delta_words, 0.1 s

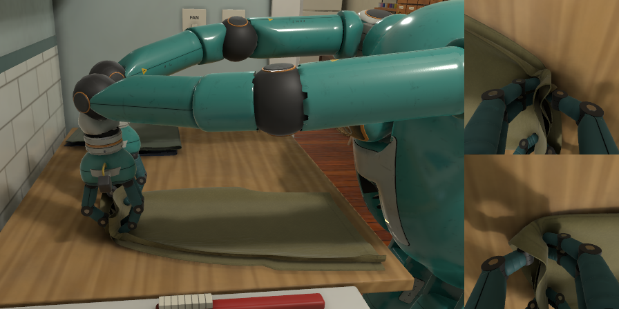R -210 394 850, 7 100 -5, 99 -6 14, 0, tips 0 -7 141, 12 10 144, -12 9 144. L -194 393 732, 6 100 6, -99 7 -13, 2, tips 0 9 142, 12 -10 144, -12 -9 144. Base. Camera 412, 1 33 94, 100 -2 0

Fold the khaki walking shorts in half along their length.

R right 2 down 4 away 1 tipaway 0t500521488i500482492m500481491 L right 3 down 4 near 1 tipaway 0 close 2t500477487i500518492m500519492 B500500500
